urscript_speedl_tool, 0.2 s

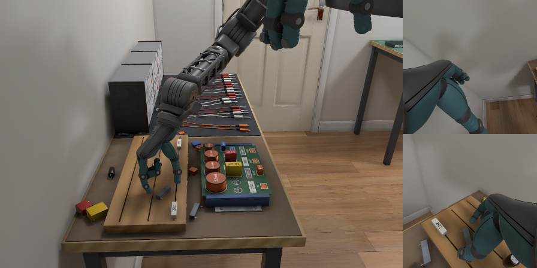R -97 459 643, 22 92 -32, -88 5 -48, 37, tips 15 11 124, 15 82 125, 7 43 74, -10 40 66. L 118 55 339, 0 100 0, 90 0 43, 96, tips 15 12 123, 21 -106 124, 4 -106 125, -13 -107 122. Base. Camera 514, 0 45 89, 100 1 0

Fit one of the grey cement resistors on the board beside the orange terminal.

speedl(in_tool([-0.005, -0.001, -0.002, 0.29, 0.40, -0.51]), a=5) # right
rq_move(157) # right
set_thumb([0.000, 0.000, 0.000]) # right
set_index([0.000, 0.000, 0.000]) # right
set_middle([0.000, 0.000, 0.000]) # right
set_ring([0.000, 0.000, 0.000]) # right
speedl(in_tool([0.000, 0.000, 0.000, 0.00, 0.00, 0.00]), a=5) # left
rq_move(0) # left
set_thumb([0.000, 0.000, 0.000]) # left
set_index([0.000, 0.000, 0.000]) # left
set_middle([0.000, 0.000, 0.000]) # left
set_ring([0.000, 0.000, 0.000]) # left
set_base([0.000, 0.000, 0.00])
